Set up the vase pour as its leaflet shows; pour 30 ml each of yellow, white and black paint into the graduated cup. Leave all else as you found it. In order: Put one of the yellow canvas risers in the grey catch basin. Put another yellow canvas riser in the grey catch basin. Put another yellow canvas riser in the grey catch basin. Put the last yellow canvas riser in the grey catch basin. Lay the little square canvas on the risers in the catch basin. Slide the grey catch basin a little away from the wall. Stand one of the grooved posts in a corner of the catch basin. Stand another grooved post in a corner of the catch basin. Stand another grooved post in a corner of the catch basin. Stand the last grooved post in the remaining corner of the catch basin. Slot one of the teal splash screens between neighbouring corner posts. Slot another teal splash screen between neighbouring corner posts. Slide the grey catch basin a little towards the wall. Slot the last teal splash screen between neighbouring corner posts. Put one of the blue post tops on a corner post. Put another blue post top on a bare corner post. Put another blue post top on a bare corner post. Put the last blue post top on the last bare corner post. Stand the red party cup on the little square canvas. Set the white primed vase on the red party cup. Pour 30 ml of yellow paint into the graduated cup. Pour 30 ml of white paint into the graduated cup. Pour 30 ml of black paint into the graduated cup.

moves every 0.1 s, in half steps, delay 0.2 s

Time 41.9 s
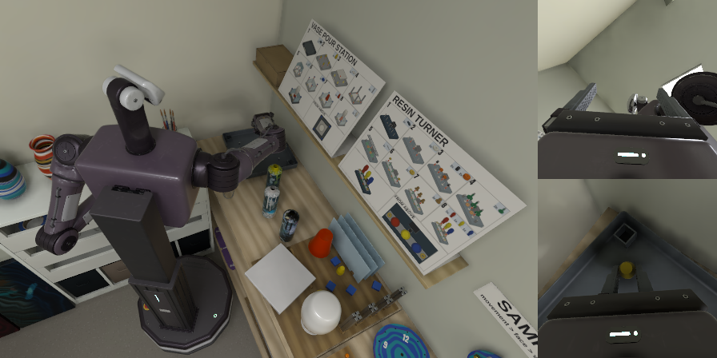C551 R528791561523581554591501459028e525698459 L387685450500400500458500409110e353736366

hold
hold
R499498498500500500518
hold
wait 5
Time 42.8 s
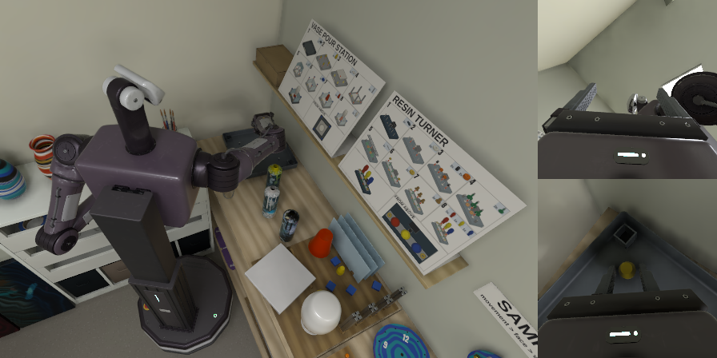C551 R528791562523581554591501459046e525698459 L387685450500400500458500409110e352736366

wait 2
R498480494498500501500
R496462491497498499504
R492440479497496499500
R483428458497492499500
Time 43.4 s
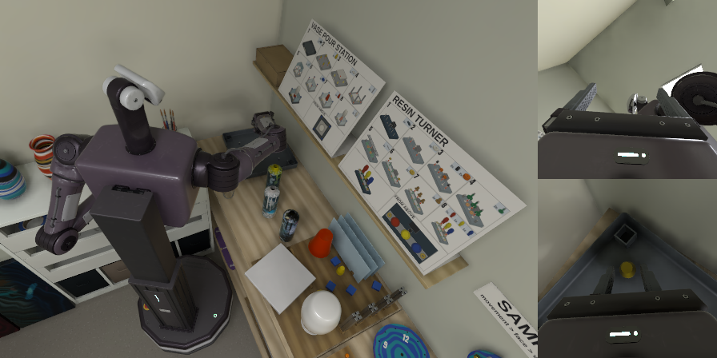C551 R528788561523582553591501460046e526697459 L387685450500400500458500409110e352736366

R473424433498488501500
R467428414496484501500
R463428404494480502500
R461430405496480501500
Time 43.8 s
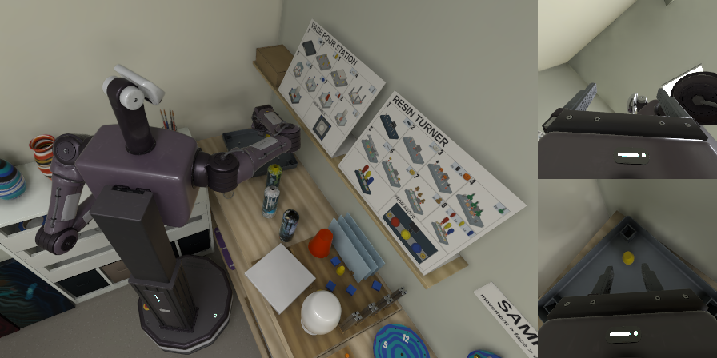C551 R523774550519583553594500467050e537688451 L387685450500400500458500409110e352736366

R459430406496480501500
R458430405496480501500e534470437
R460432404496482501500e531470442
R460432404496482501500
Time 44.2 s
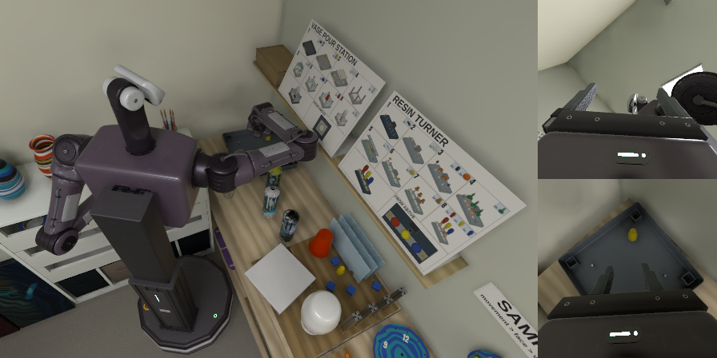C551 R515758530510584553598500481050e549681436 L387685450500400500458500409110e353736366

R461430405496480501500
R462432407496480501500
R465440417496484501500
R469450431496486501500
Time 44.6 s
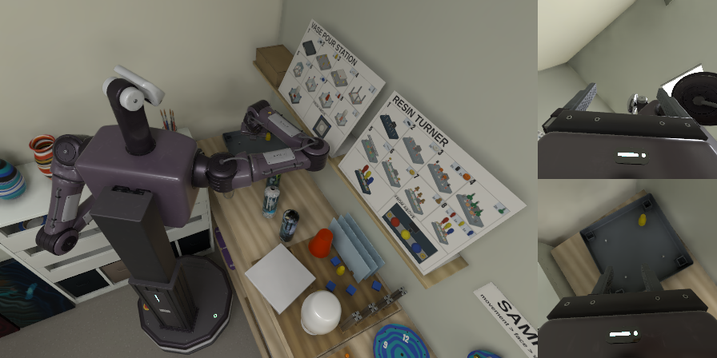C551 R507743509503585552600499496050e556676422 L387685450500400500458500409110e353736366

R477464450497490499500
R486476469498494501500
R491488484498496501500
hold
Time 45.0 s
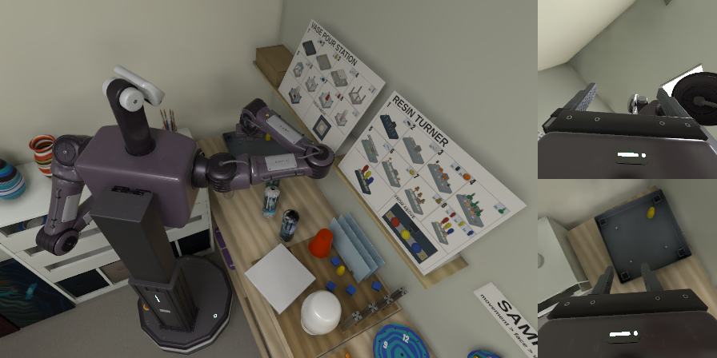C551 R501733496498586551600499505050e558674413 L387685450500400500458500409110e353736366

hold
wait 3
R496498498
hold
hold
